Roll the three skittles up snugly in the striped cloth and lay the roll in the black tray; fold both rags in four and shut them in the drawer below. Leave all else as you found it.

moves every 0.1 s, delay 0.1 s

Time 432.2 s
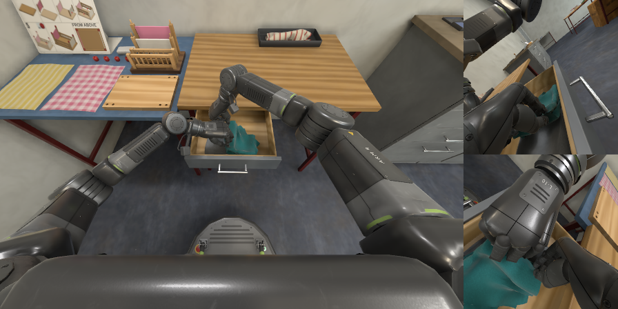C561 R492631360530595506405531494000t515537624i523550626m504549626r487547622l472549610e554573307 L495631335533594507407534485000t514466625i522452625m504450626r487453622l472452609e401601277 E500554

R525471499499503506500 L523471499499502506500
R526472499499502506500 L524472499500502506500
R526473499499502507500 L524473498500502507500
R526473499499502507500 L524472499500502507500
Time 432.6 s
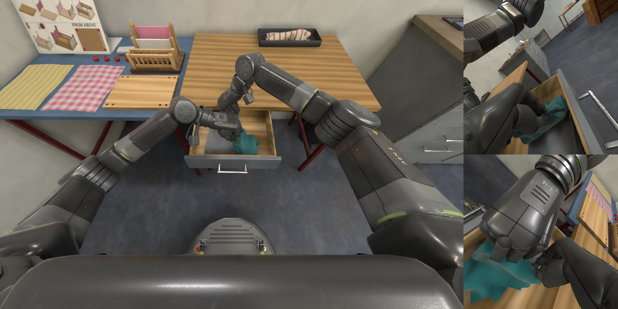C561 R500621360523597505403523496000t515537624i523550626m504549626r487547622l472549610e566571307 L502621335526596505404527488000t514466625i522452625m504450626r487453622l472452609e407596286 E500554

R525472499499503507500 L523471499499502508500
R524472498500503507500e528492495 L522470499499503507500
R524471499500503507500 L521469499500504507500
R523470499500503507500 L519469498500504507500
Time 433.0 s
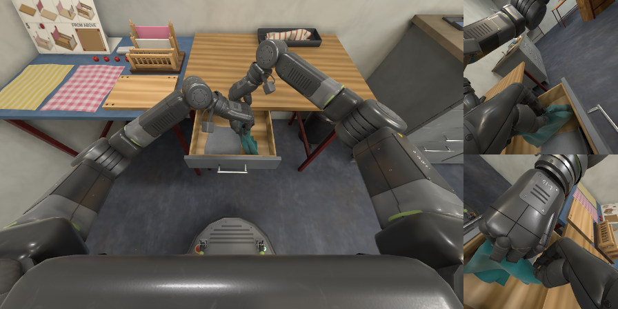C561 R509611359514599503401514499000t515537624i523550626m504549625r487547622l472549610e578569305 L511610334517599503402517491000t514466625i522452625m504450626r487453622l472452609e415589295 E500554

R518468500499503507500 L514468499500503507500
R512467500499503506500 L509467501500502506500
R508466502500502505500 L506465502500502505500e514472515
R505465503500502505500 L504464503500501504500e513471514
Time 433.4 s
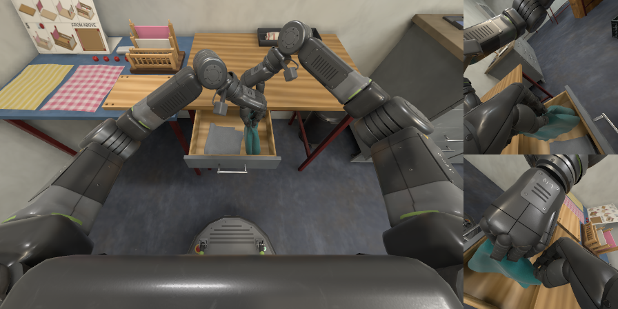C561 R516599360505600502400505503000t515537624i523550626m504549625r487547622l472549610e585566302 L516599334508600503400508495000t514466625i522452625m504450626r487453621l472452609e423580303 E500554

R504464504500501504500 L502465504500501504500
R503464505500501504500 L502466505500501504500
R501465507 L501465507
R500466509 L501466509
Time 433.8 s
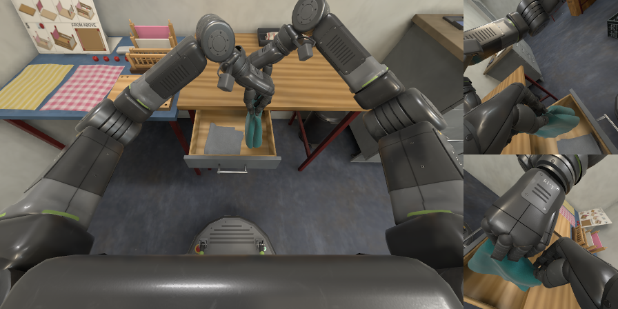C561 R518586361499600503400499505000t515537624i523550626m504549625r487547622l472549610e586561303 L517586336502600502400502497000t514466625i522452625m504450626r487453621l472452609e428569307 E500554

R499469510 L499470510
R499473509 L499475510
R499480507 L499481507
R499486505 L499487505
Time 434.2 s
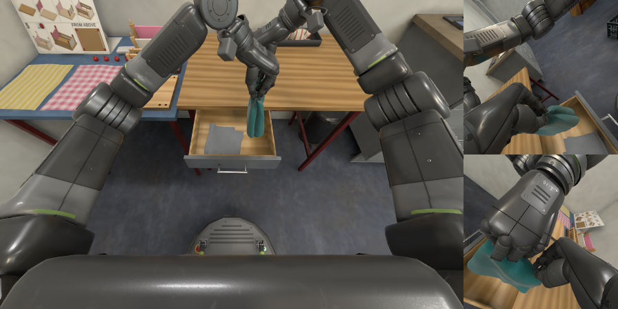C561 R518574365498600503400498505000t515537624i523550626m504549625r487547622l472549610e582554306 L518574340502600502400502497000t514466625i522452625m504450626r487453621l472452609e432562310 E500554

L499493502
R499497500
hold
hold
